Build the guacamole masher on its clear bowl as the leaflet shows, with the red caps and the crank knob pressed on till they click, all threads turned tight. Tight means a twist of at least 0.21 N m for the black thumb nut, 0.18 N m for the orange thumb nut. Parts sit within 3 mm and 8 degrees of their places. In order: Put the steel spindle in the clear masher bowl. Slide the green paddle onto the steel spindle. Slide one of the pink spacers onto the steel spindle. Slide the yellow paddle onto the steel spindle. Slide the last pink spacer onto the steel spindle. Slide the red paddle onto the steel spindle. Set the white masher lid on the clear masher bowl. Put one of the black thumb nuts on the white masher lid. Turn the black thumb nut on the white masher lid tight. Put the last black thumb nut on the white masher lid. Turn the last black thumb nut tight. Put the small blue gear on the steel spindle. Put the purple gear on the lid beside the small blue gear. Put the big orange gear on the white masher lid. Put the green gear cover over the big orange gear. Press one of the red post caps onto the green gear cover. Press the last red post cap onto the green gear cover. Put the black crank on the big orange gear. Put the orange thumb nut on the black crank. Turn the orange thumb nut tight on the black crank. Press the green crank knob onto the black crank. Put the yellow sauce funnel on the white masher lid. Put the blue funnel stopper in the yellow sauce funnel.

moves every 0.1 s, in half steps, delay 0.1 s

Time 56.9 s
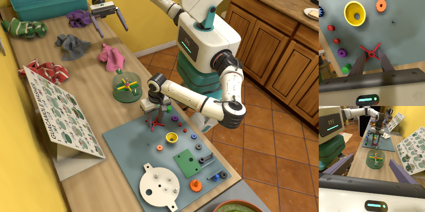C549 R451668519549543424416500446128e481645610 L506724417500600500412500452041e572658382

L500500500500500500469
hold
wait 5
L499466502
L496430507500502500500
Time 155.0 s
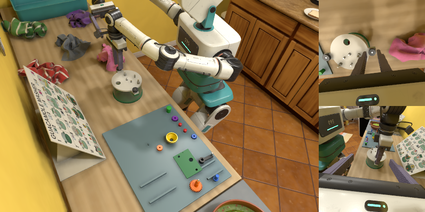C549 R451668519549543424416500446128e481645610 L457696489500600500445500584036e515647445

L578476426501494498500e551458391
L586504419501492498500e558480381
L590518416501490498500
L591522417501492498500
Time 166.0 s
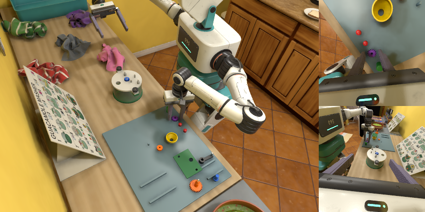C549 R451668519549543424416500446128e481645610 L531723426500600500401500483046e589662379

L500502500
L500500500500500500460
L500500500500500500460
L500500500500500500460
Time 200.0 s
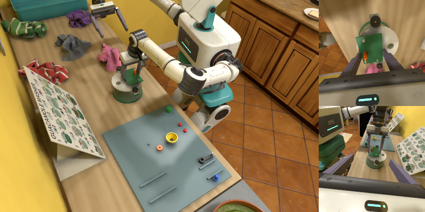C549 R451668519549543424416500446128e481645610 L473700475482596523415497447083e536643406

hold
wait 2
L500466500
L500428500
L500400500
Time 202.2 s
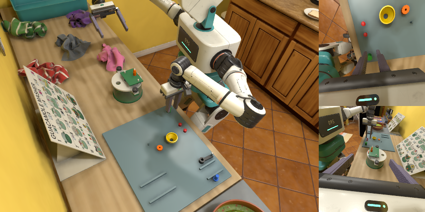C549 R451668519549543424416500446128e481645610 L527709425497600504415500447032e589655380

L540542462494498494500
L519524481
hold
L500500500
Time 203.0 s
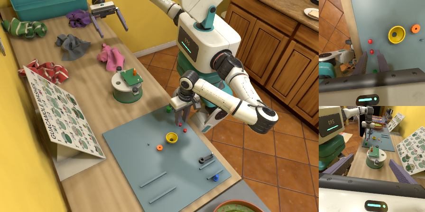C549 R451668519549543424416500446128e481645610 L536719417500600500416500446032e601662380

L497526501
L498508499
L500500500
L502500501500502500468
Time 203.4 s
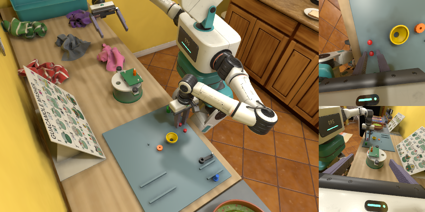C549 R451668519549543424416500446128e481645610 L536724417500600500416500446032e601663380

hold
L500500500
hold
hold
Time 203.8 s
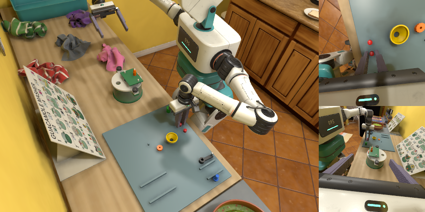C549 R451668519549543424416500446128e481645610 L536724417500600500415500447015e601663380

hold
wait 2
L496460503
L489422508e480468499
L467412528
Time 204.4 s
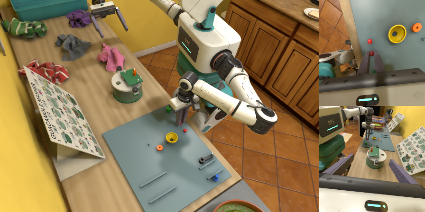C549 R451668519549543424416500446128e481645610 L535718417500600500415500447015e600662380

L443416551
L428428568
L420440575
L416448578e393442536
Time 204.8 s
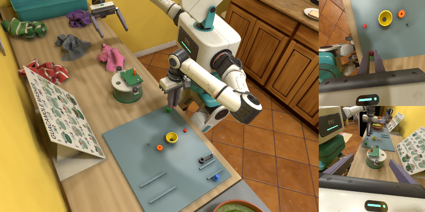C549 R451668519549543424416500446128e481645610 L523700429501600499415500447015e582650381

L414450577e398444548
L414450577501502503500e402452557
L415450579e409458565
L415452579e413462574
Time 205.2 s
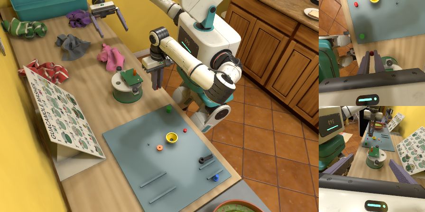C549 R451668519549543424416500446128e481645610 L504689446501600500415501448015e558638392

L414460577e420468578
L423494568
L436532557
L464558530
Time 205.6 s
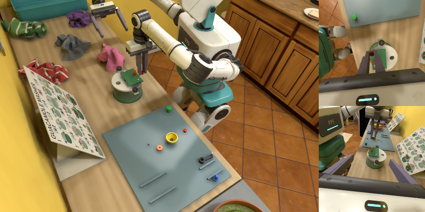C549 R451668519549543424416500446128e481645610 L487684463501600500415501448015e540631409

L486566509
L499544497
L502516496
hold
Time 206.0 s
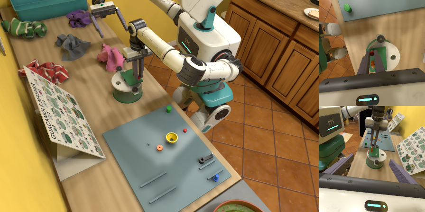C549 R451668519549543424416500446128e481645610 L484695465500600500415500448015e535636411

L500500500
L500502500
L500508500
L498514499500502500500
L498516499
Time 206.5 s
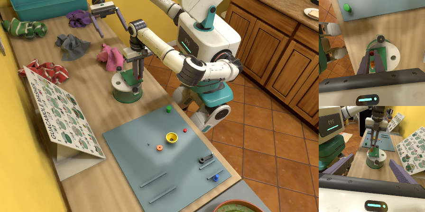C549 R451668519549543424416500446128e481645610 L484696465500600500415500448015e535637411

L500516500
L500512500
hold
hold
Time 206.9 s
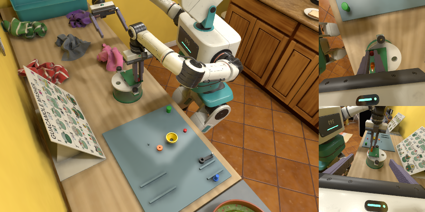C549 R451668519549543424416500446128e481645610 L483698465500600500414500448015e534638410

L501512498
L501520498
L501528498
L501532498
L501534498
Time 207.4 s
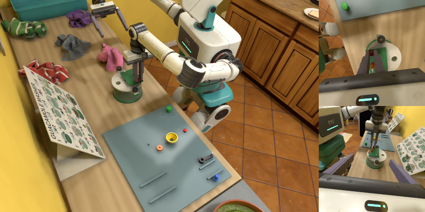C549 R451668519549543424416500446128e481645610 L483699466499600500414499448015e535638410

hold
hold
hold
L501516498
L501504498500500496511
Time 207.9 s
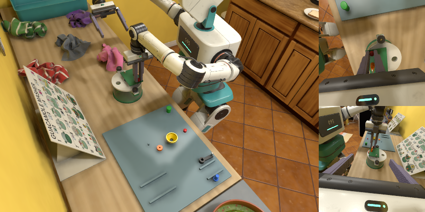C549 R451668519549543424416500446128e481645610 L483699466499600500414499448015e534638410

L501502498
hold
hold
hold
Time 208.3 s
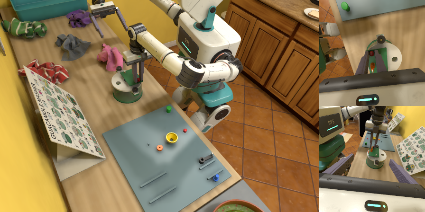C549 R451668519549543424416500446128e481645610 L484699465500600500414500448026e534639410

hold
L500460500
L506428494e516464508
L536442467
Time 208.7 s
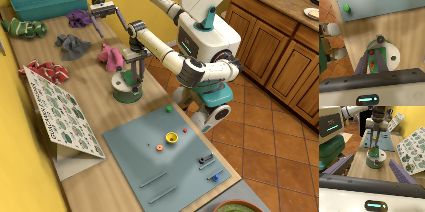C549 R451668519549543424416500446128e481645610 L484693465500600500414501448026e534637411

L565476437500498500506
L580510422
L583534420
L582546421
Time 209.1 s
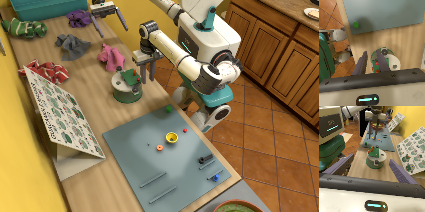C549 R451668519549543424416500446128e481645610 L498690451500600500415500448032e547635400

L581548420e594538437
L581550420e601540447
L582548421
L582548421
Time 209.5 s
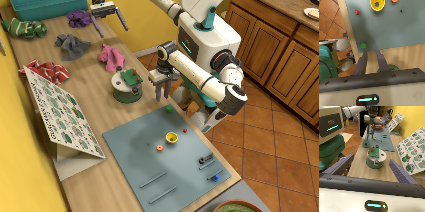C549 R451668519549543424416500446128e481645610 L515701434499600501415500448032e568644386

L582546421498498499500
L582548421
L579548424
L562546438
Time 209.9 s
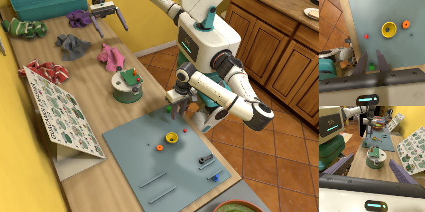C549 R451668519549543424416500446128e481645610 L533712416499600500415500447032e595658380

L543540457
L523524478
hold
hold
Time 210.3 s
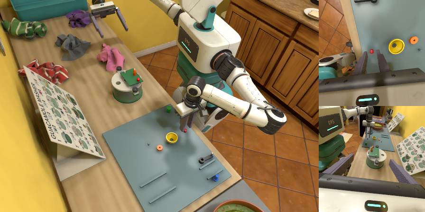C549 R451668519549543424416500446128e481645610 L542718408500600500415500447032e611665382

hold
L500520500
L500536500
L500528500500498500468
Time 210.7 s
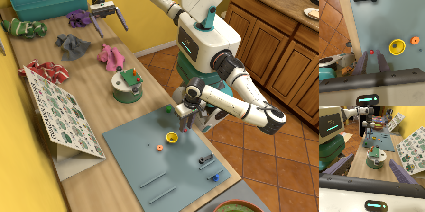C549 R451668519549543424416500446128e481645610 L541721408500600500415500447032e611666382

hold
L500500500500500500500
hold
hold
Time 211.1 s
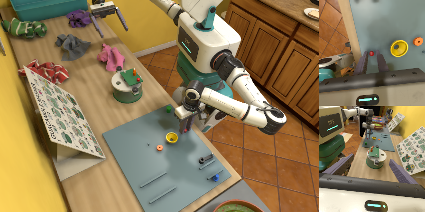C549 R451668519549543424416500446128e481645610 L541724408500600500416500446018e611666382

hold
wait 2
L499464502
L493430505
L473420526
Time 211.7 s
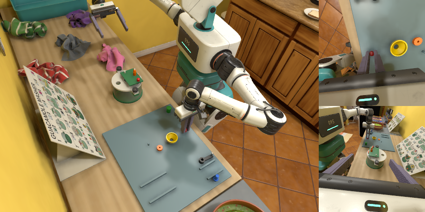C549 R451668519549543424416500446128e481645610 L541720408500600500416500447015e611666382

L451426546e413448488
L432442561e396434495
L421456572
L420466575
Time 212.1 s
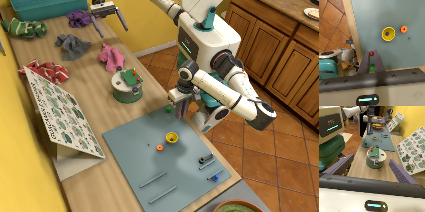C549 R451668519549543424416500446128e481645610 L531705417500600500415500447015e594655380

L420468575
L419468577
L419470577
L418470574e407458552
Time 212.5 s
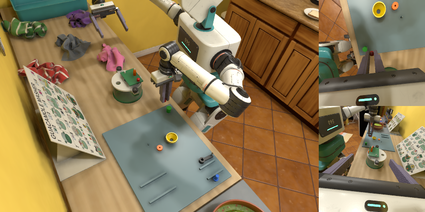C549 R451668519549543424416500446128e481645610 L514697434501600500416501446015e568644386

L418468574e414460561
L420468575501502503500e417466567
L420468575
L418468574
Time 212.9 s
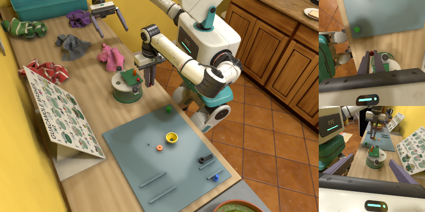C549 R451668519549543424416500446128e481645610 L496690451501600500415501447015e548636399

L418470574
L418472574
L419480572
L427510565
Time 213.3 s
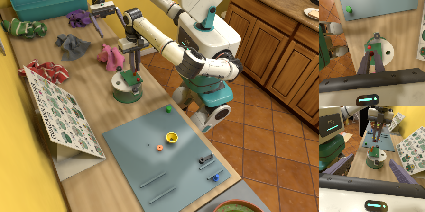C549 R451668519549543424416500446128e481645610 L478683468501600500415501447015e532632419

L441542552
L465560527
L488560505
L499538497
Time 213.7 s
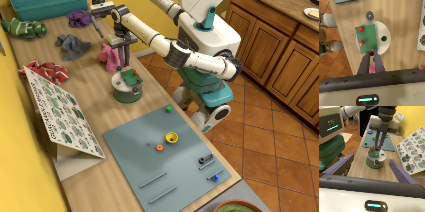C549 R451668519549543424416500446128e481645610 L466690480501600500415500447015e523636433

hold
hold
hold
L499506497
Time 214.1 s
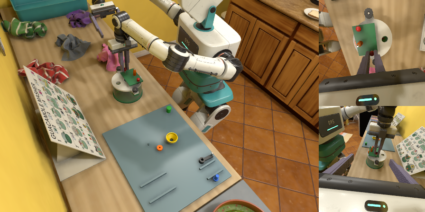C549 R451668519549543424416500446128e481645610 L465695480500600500415500447015e522638431

L498514499
L500518500
L500516500
L500512500
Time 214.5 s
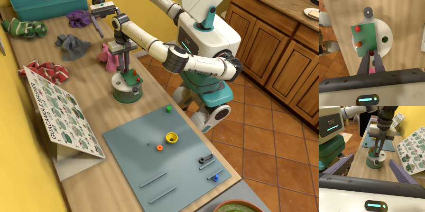C549 R451668519549543424416500446128e481645610 L465698480500600500415500447015e522639431

hold
hold
L500510500
L500518500
L500526500
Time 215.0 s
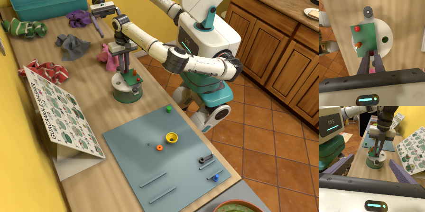C549 R451668519549543424416500446128e481645610 L465698480499600500415500447015e522639430

L500532500
L500532500
hold
hold
L500518500
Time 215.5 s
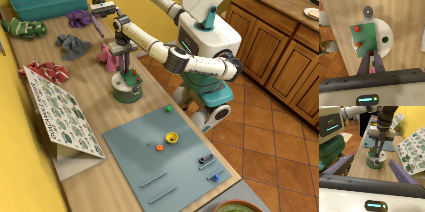C549 R451668519549543424416500446128e481645610 L465699480499600500415499447015e522640430

L500504500500502496511
L500502500
Le501494503
hold
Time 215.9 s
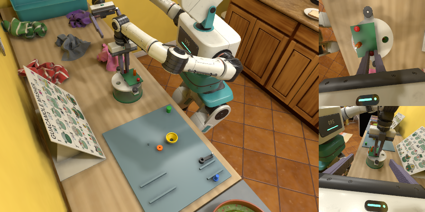C549 R451668519549543424416500446128e481645610 L465699480500600500415500448026e522640431

L500498500
hold
hold
L500462500
L502424496
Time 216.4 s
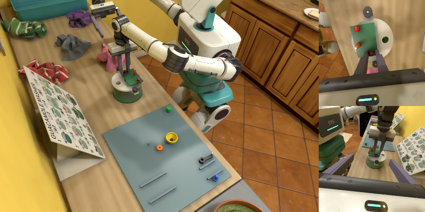C549 R451668519549543424416500446128e481645610 L465699480501600500415501448026e522639431

L517412482500506500500
L535424460500512500514
L553462433500520500500
L569502417500526500500
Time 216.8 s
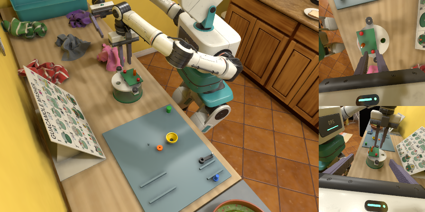C549 R451668519549543424416500446128e481645610 L469682475500600500412500452026e526632429

L575524409500528500500
L577532410501528498500
L577534410499528497500e574526412
L575534409499528497500e581528420
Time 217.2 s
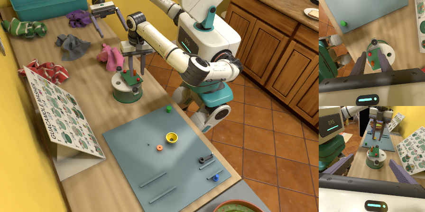C549 R451668519549543424416500446128e481645610 L485685456499600501404499471040e539635407

L576534411499528497500
L576534411499528497500
L575534409499528497500
L575534409499528497500
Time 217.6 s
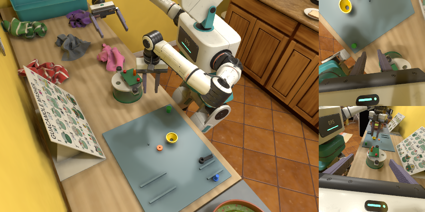C549 R451668519549543424416500446128e481645610 L501692436499600500400500492040e558643390

L576532411500528500500e604542462
L576532411500528500500e607538473
L575530410498526499500
L575532410499528497500
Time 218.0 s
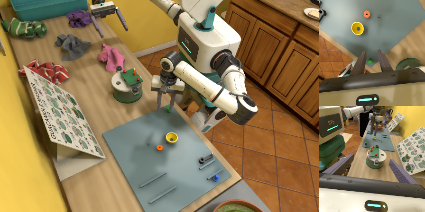C549 R451668519549542424416500446128e481645610 L518699416499600501401499513040e582653381

L575532410499528497500
L576532411498528499500
L576530411498528499500
L575530410498528499500
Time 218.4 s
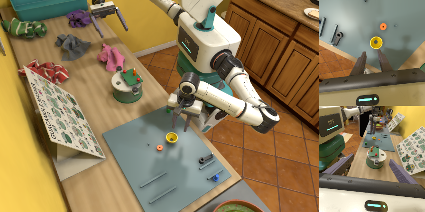C549 R451668519549543424416500446128e481645610 L535706396500600501406499534040e605663381

L573532410498528499500
L571534413498528499500
L559536432498522499500e546520524
L541534452498516499500e529518518
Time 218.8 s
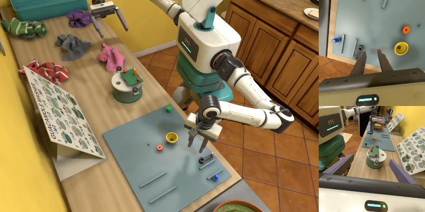C549 R451668519549543424416500446128e481645610 L551713376500600501415499553040e622668386

L518518474
L505504491
hold
hold
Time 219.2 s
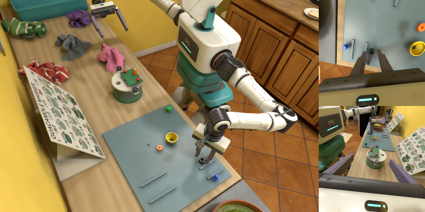C549 R451668519549543424416500446128e481645610 L557718370500600501419500559040e626671389

L500516500
L502528501500502500460
L502522501
hold
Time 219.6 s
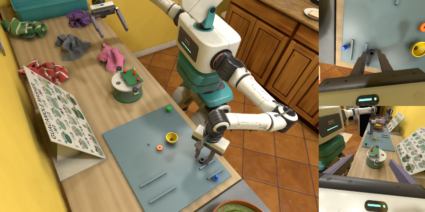C549 R451668519549543424416500446128e481645610 L557721370500600500419500559040e627671389

L499500502
hold
hold
hold
hold
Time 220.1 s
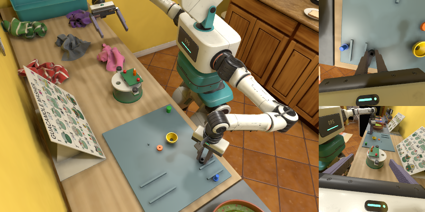C549 R451668519549543424416500446128e481645610 L557722370500600500420500559022e627671389

L500462500
L494428506500496500500
L470438539500482500500
L446466573500468500500
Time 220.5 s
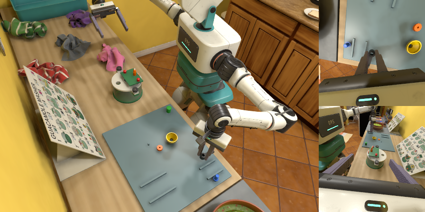C549 R451668519549543424416500446128e481645610 L555712371499600500418499557022e626670388

L432484591501460498500
L426492597501458498500
L426488597502458501500
L428476598502458501500e413464481
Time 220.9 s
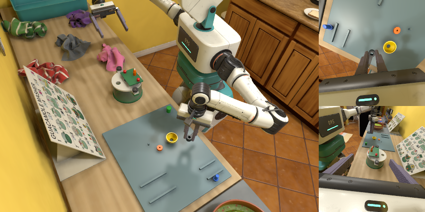C549 R451668519549543424416500446128e481645610 L541708391501600499405501530022e613666383

L430462594502458501500e405456486
L432452591502458501500e401452495
L433444589502460501500e402452502
L435440585502462501500e402444514
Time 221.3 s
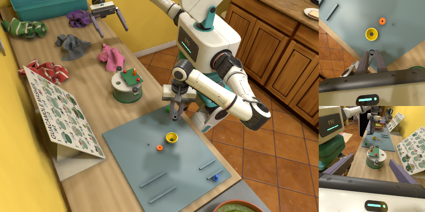C549 R451668519549543424416500446128e481645610 L526699412501600499400501499022e592657380

L437436584502462501500
L437436584501462503500
L437436584501464503500e422424549
L435438584502462501500e430420560
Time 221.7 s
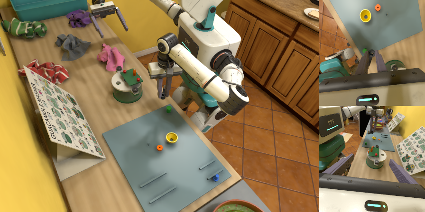C549 R451668519549543424416500446128e481645610 L512685431501600500404500471022e570644386

L435442585502460501500e427434565
L434450587499462502500e426446572
L432460591499460502500e428454580
L430468594501458503500e432462586
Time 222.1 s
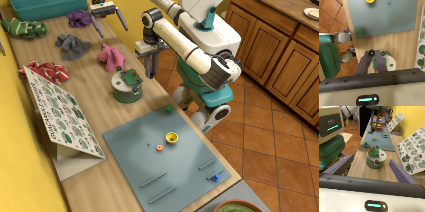C549 R451668519549543424416500446128e481645610 L497673450501600500417501444022e553628401

L427474595501458503500e435468592
L431484592501460503500e441476595
L442520576501466503500e451496571
L458556555502476501500e463514539
